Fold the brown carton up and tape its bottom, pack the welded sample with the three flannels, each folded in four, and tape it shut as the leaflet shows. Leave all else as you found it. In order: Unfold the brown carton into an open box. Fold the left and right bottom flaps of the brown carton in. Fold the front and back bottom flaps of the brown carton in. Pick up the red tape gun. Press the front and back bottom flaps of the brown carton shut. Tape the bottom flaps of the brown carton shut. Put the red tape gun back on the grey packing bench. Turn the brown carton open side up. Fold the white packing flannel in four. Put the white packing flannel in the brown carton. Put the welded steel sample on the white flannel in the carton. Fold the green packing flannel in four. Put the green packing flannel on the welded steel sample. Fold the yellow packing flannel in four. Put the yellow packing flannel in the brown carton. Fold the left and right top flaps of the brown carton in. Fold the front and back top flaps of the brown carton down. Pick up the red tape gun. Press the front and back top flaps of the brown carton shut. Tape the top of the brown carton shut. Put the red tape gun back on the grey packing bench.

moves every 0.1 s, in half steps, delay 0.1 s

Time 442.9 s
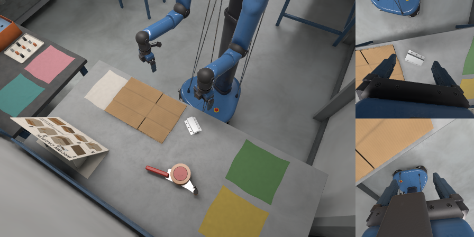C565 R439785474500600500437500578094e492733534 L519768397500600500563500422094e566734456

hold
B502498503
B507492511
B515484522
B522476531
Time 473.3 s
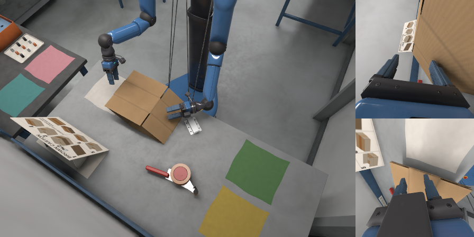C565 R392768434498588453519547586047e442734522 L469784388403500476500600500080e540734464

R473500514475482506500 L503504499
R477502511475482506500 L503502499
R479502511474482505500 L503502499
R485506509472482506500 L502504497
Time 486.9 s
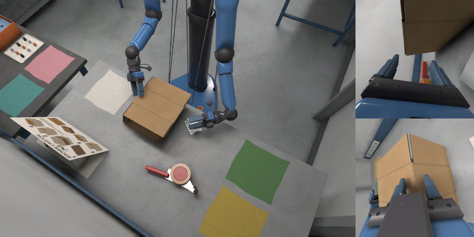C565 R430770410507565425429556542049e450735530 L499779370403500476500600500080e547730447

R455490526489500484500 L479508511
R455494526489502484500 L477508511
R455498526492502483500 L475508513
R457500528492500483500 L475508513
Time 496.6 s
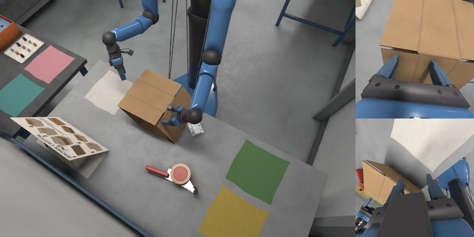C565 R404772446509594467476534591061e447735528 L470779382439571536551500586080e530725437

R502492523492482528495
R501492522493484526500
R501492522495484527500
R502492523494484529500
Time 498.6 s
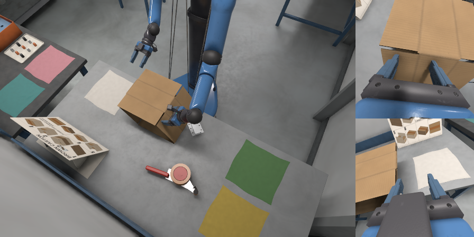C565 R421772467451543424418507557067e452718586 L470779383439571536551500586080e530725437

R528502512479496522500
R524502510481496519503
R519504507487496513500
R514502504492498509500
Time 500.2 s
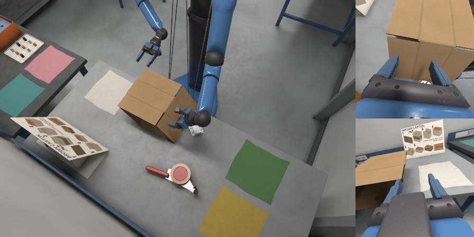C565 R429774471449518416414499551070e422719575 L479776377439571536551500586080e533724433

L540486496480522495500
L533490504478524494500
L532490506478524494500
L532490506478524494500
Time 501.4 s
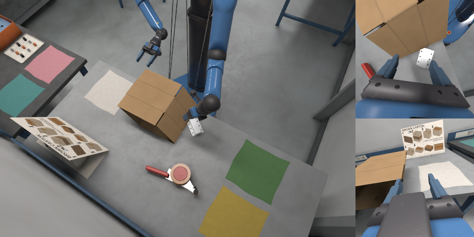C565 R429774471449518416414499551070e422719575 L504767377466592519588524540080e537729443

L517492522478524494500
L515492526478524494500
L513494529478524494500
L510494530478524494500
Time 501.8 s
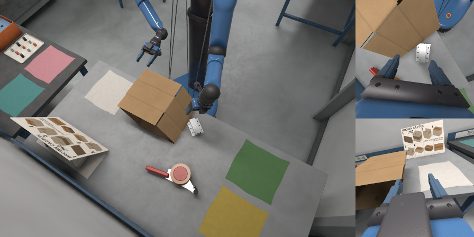C565 R429774471449518416414499551070e422719575 L507766381472596509594526521077e538732453

L510492530475524494500
L511492528475524494500
L511492528478524494496
L510492530478524494500
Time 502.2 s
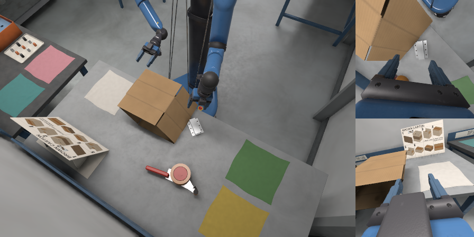C565 R429774471449518416414499551070e422719575 L510764388477597496597523498077e540735465

L510492530477524495495
L510492530477524495500
L510492530478524494500
L510492530478524494500
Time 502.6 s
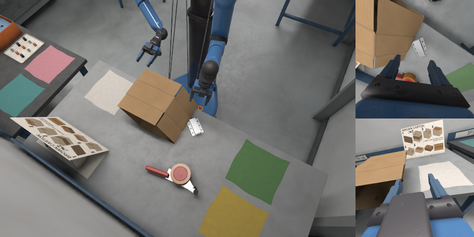C565 R429774471449518416414499551070e422719575 L512762395480596481595515474072e543735478

L509492527477524495500
L508492526479522496500
L507492523483518497497
L506494518488512497497
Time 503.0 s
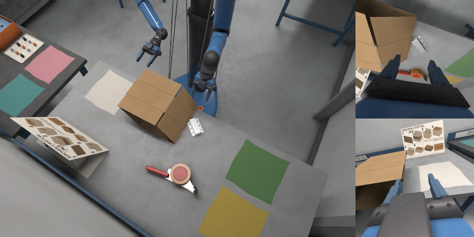C565 R429774471449518416414499551070e422719575 L514760401479593469589505455072e547734492

L504498509492508497497
L501500503497504498500
L500500500
hold
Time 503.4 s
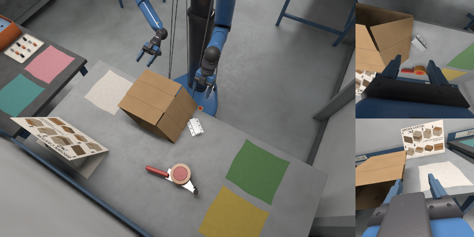C565 R429774471449518416414499551070e422719575 L515760404479591464586500449069e548732498

hold
hold
hold
R504504498495500497497
R510510492489502495500
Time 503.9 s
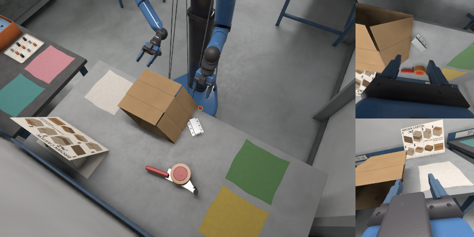C565 R429774471449518416414499551070e422719575 L515759404479591464586500449069e548732498

R515514488486502496500 L500500500
R511510490490502496495
hold
hold
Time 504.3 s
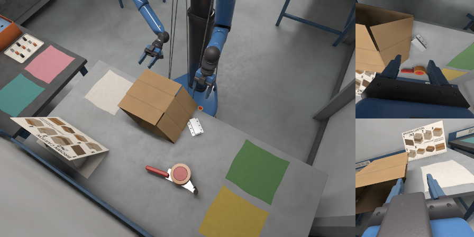C565 R432777469449512415415506552063e421722569 L515760404479591464586500449069e548732498

hold
hold
hold
hold
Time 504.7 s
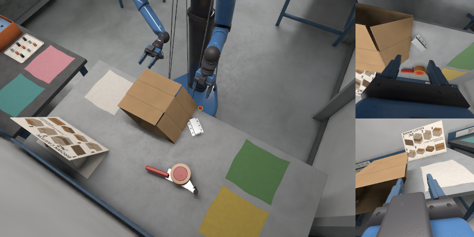C565 R432777469449512415415506552063e421722569 L515759404479591464586500449069e548732498

B496500500
B483499500
B469499500
L507494511497500501500 B463499501
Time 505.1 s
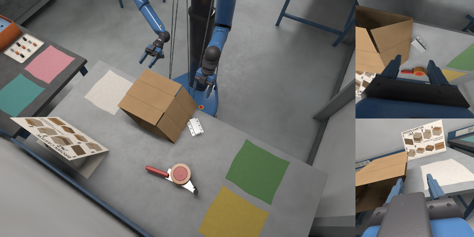C565 R433777472449513415415506552063e423722572 L516760407479591465586500449069e550732500

B467499501
B480499500
hold
hold
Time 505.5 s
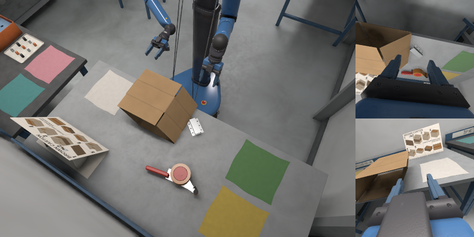C565 R442776486449511415415506552063e430722584 L525758422478590463586500449069e557732513

hold
hold
hold
hold
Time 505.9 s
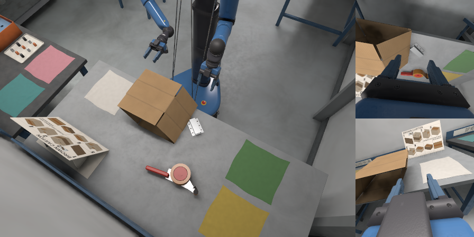C565 R439777481449513415415506552063e429722583 L522760416479591464586500449069e556732512

hold
hold
L494504491
L495504492 B500500500
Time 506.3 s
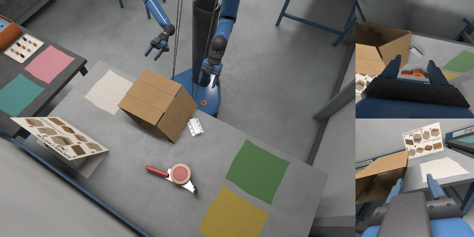C565 R440776484449512415415506552063e429722583 L524759419479591463586500449069e557732512

R498506499 L501506498
R502516504e500518500 L504516505e500518500
R504530505e497536501 L503530507e500536500
R501536503e497540501 L501534503e499542497
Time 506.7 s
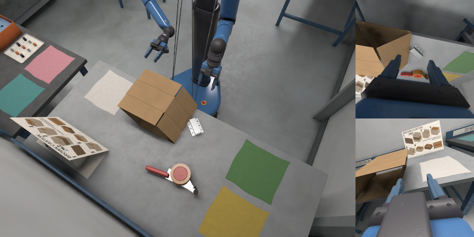C565 R440779483449513415415506552063e430724583 L523762418479591464586500449069e557734513

R498530499e499530502 L499528497e499532497
R498516496e500516500 L498516496e500516500
hold
hold
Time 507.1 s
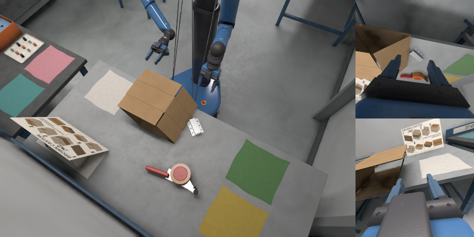C565 R440785483449513415415506552063e430731584 L523768418479591464586500449069e557741512

hold
hold
R494502487
R487504471
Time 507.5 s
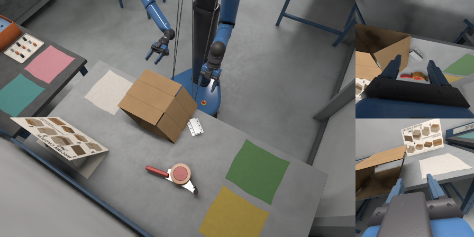C565 R440785483449512415415506552063e430731583 L524768419479591464586500449069e557740512

R481504458
R481506448497500498494
R494508449487502494500
R510508454475504491488
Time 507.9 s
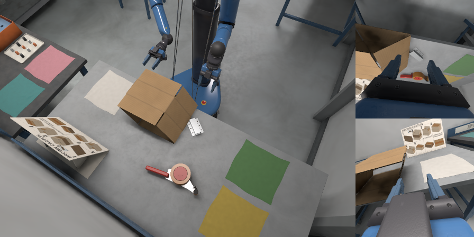C565 R436786474448512415415508553063e446733586 L523768419479591464586500449069e557740512

R520508460470504488500
R521508466470504488481
R522506469470504488500
R523506467470504488496
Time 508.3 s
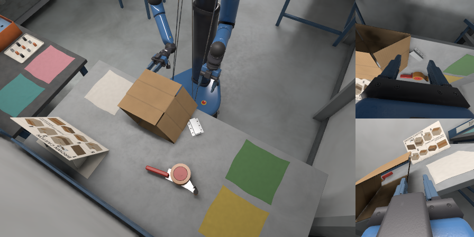C565 R440788465446498416418525552044e449739573 L523768418479591464586499449069e557740512

R510506457472504488500
R494504445477502488500
R479502440486502489500
R469502443493502489500
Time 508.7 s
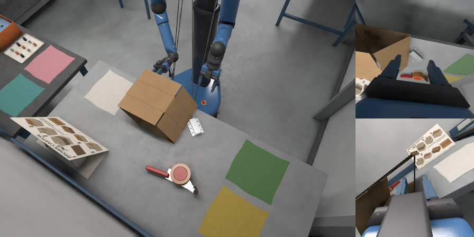C565 R442789456443485419423543546040e455743557 L524768419479591464586500449069e557740512

R472500457495500492500
R482500472498500496500
R491500488
hold
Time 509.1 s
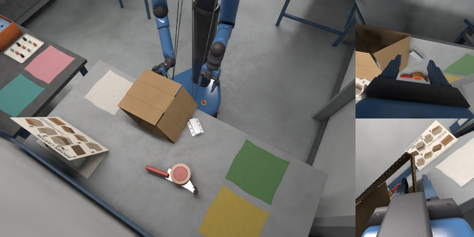C565 R436789445442484420426550544040e458743549 L523768418479591464586500449069e557740512

hold
hold
R500500500501500498479
hold
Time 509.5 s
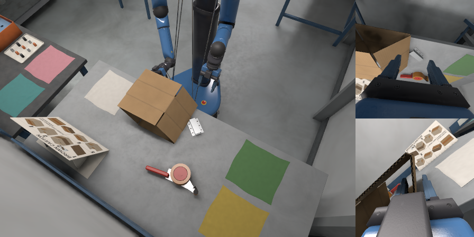C565 R436789445442485420426550545040e458743549 L523768418479591464586500449069e557740512

L500500500
hold
hold
hold
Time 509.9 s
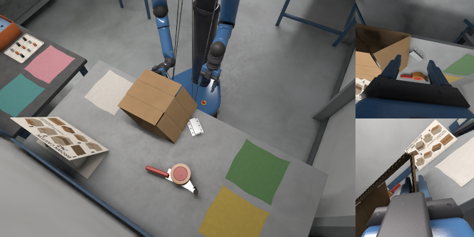C565 R436789445442485420426550545019e458743549 L523768418479591464586500449069e557740512

R500500500500500500481
R500498500
hold
hold
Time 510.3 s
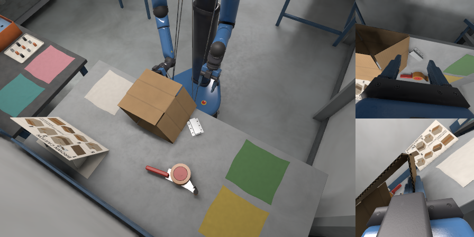C565 R436788445442485420426551544008e458743549 L524768418479591464586500449069e557740512

R497506501503500502500
R497502501
R497500501
R498496503
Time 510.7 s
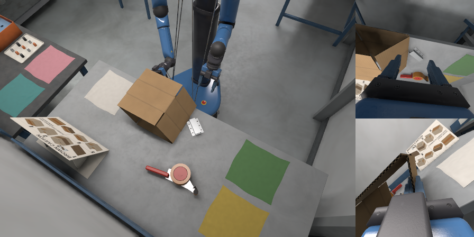C565 R436788445442485420426551543007e458743550 L524768419479591464586500449069e557740512

R499494502
hold
hold
hold
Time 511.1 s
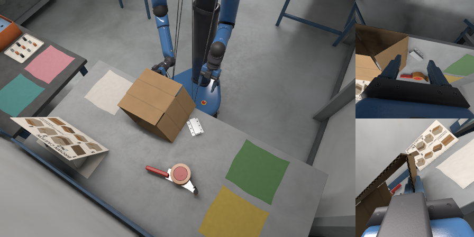C565 R436787445442485420426550544007e458743551 L523768418479591464586500449069e557740512

R497498501501500503500 L487500506496500502500
R494496501502500504500 L473500514492500505500
R493494503503500507500 L457500523486500508500
R492494505504500509500 L444500529481500512500
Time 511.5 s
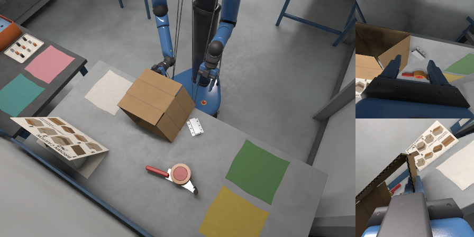C565 R435787445443485419425548545007e458743552 L519768420477589460586499449069e559740515

R491492504505502510500 L431502535477502514500
R489492503505502510500 L425502538473502516497
R489494503505500510500 L432504533472500518500
R490494501507500511500 L445508525472500518500
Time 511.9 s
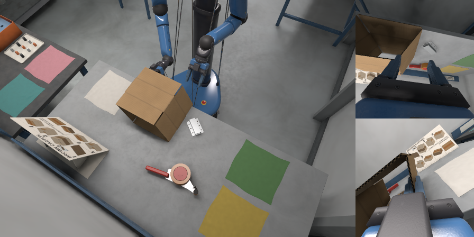C565 R433786446443484419421540547007e458743553 L504768428468577444586499449069e574735519

R490494501507500511500 L458512519471500520500
R489494503505500510500 L470514514471500520487
R489496503506500513500 L475514513471502517500
R489496503506502513500 L477512514471502517494
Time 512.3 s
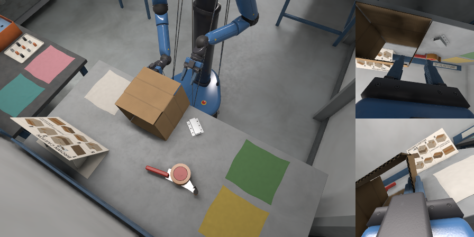C565 R431784446445484418418532548007e458743556 L496771431460560431586500450054e588732513

R489496503507502511500 L478512512471500517500
R490496501507500511500 L478514512471500517495
R490496501507500511500 L478512510471500520500
R490496501505500510500 L482512506471500520500
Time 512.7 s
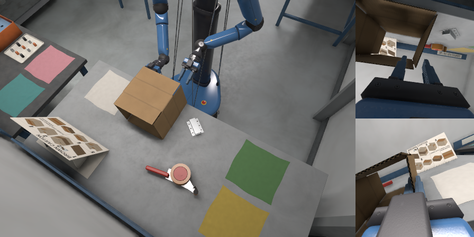C565 R428784446447483417416520550007e459743557 L491774435452535419586499449043e593732503

R489498503505500510500 L490514501471500517500
R489498503507500511500 L498516496471500517500
R489496503506502513500 L504518490470500519500
R492498502507502511500 L507520488471500517497
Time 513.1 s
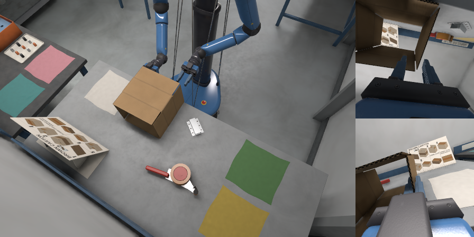C565 R426783447448483416415512551007e459743558 L489777435449513415586500449043e589734497

R492498502507500511500 L509520489473500516500
R492498502505500510500 L508516491479500515500
R493500500503500507500 L507512493484500511500
R497500501502500504500 L504508493489500507500
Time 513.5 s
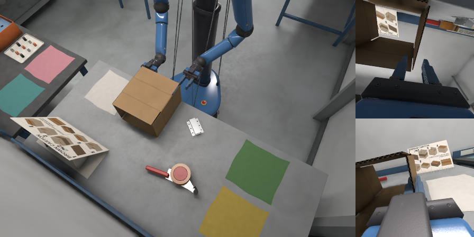C565 R424783447449483416414501551007e460743558 L491782432449487415586500449040e580738498

L502504497
R500498500
hold
hold
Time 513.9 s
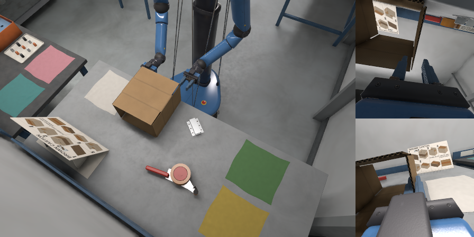C565 R424783447449483415414500551007e460743558 L491783431450483415586500449040e577739498

hold
hold
L480500468500500500495
L459500433500500500490
L453500419
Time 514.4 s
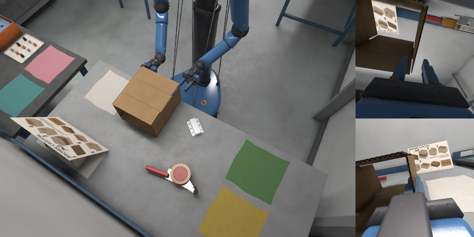C565 R424783447449483416414500551007e460743558 L488783426450483415586500449040e575740499

L455500428
L474500455
hold
L502500501500500500500
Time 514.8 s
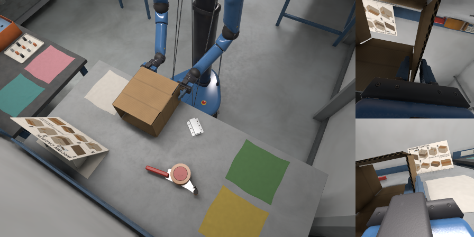C565 R424783447449483415414500551007e460743558 L480783414450483415586500449030e562742498

L503498502500500500471
hold
hold
hold
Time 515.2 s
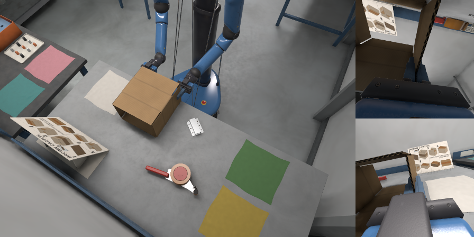C565 R424783447449483416414500551007e460743558 L481783414450483415586500449007e562742498

hold
hold
R500490500503500499500 L498492499501500498500
R498478499504500498500 L498480499504500498500
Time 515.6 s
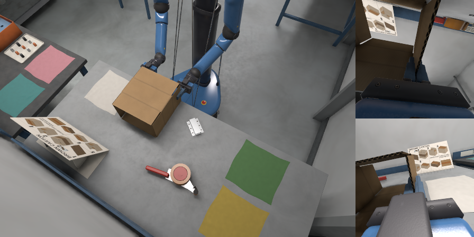C565 R424783447449483416414500551007e460743558 L481783414450483415586500449007e562742498

R497466498505500496500 L498462496507500497500
R498454496508500495500 L498454496508500495500
R496454495510502495500 L499454494511500493500
R497460493511502493500 L499458494514500492500
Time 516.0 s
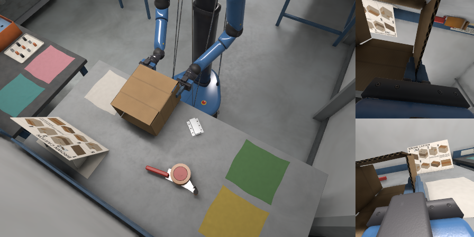C565 R423776446449489415414500551007e461742565 L480776413449489415586500449007e567741501

R497466493511500493500 L498466492514500492500
R497470493511500493500 L498472492511500493500
R496474495510502495500 L499476494510498495500
R498478496508502495500 L499476494510498495500
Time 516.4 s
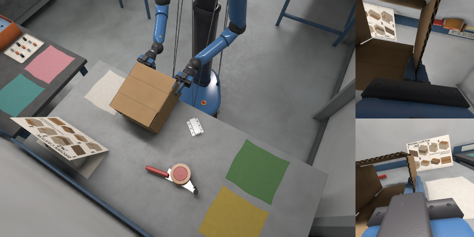C565 R423768445449501414414500551007e461741570 L480768412448501414586500448007e571740505

R498480496508502495500 L499478494508500495500
R499480494508500495500 L499482494508500495500
R497482493508500495500 L499484494508500495500
R496482495508500495500 L499484494508500495500
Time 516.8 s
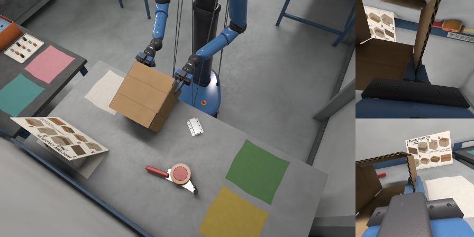C565 R422764443449510415414500552007e462740571 L479763410449510415586500448007e572739506

R496484495508502495500 L499482494508498495500
R496484495508502495500 L497482493508498495500
R496482495508502495500 L497484493508500495500
R497482493508500495500 L498482492509500496500
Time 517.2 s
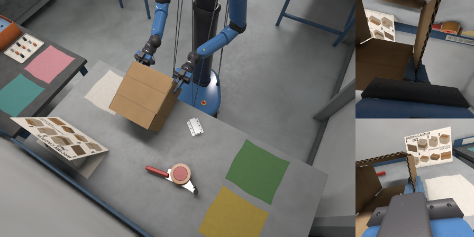C565 R421760442449518416414500552007e462740570 L478760409449517416586500448007e572739506

R495482492510500495500 L498480492510498495500
R494478491510502495500 L496478491511500493500
R494476491511502493500 L495476490513500494500
R493472489515500491500 L494474487515500491500
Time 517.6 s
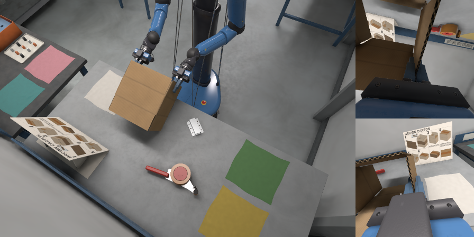C565 R421756440450526417414500552007e462741568 L478756407450525417586500448007e570740506

R491470485519502488500 L492470483519498488500
R488470481522502488500 L491468480522498488500
R488470478523500486500 L490470478525500487500
R489472477523500486500 L489472477525500487500
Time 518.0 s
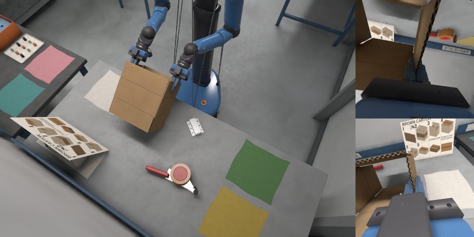C565 R419749437453544423414500552007e461743560 L476749403454544423586500448007e563742501

R489474477525502487500 L489474477525500487500
R489476477526502485500 L487478475526500485500
R487482475527500484500 L487482475527500484500
R485486474527500484500 L485484474527500484500
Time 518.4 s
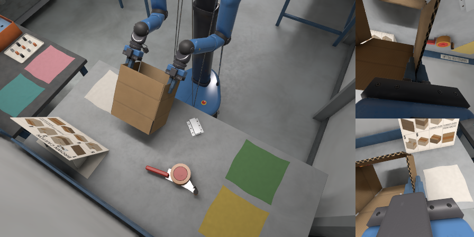C565 R417745432458561433415499552007e458743542 L473744399458561432585501448007e549743489

R485488474526500485500 L486488473526500485500
R486492473526500485500 L486494473526500485500
R488498474527502484500 L486498473527500484500
R488500474527502484500 L486500473527500484500
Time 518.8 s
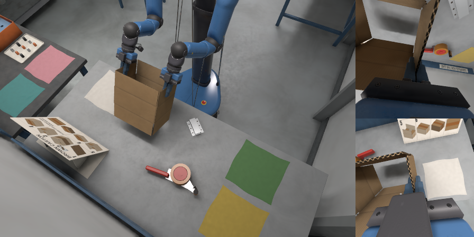C565 R413742426467578447414499552007e451740522 L470742393467578447585501448007e535740473

R486504473526500485500 L486504473527500486500
R486508473526500485500 L485510474527500486500
R486514473527500484500 L485514474527500484500
R485518474526500485500 L485518474526500485500
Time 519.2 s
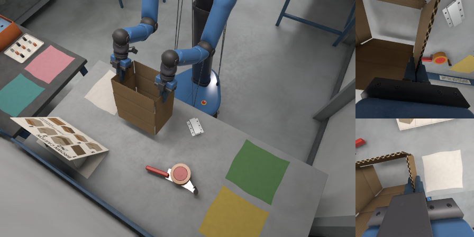C565 R410744419479592468414498552007e445732505 L467744386479592468586501448007e524733458

R488522478523500486500 L489522477522500488500
R490526482519500488500 L491526480519500488500
R495526490511500493500 L493526489511500493500
R498524496507500497500 L498524496507498497500
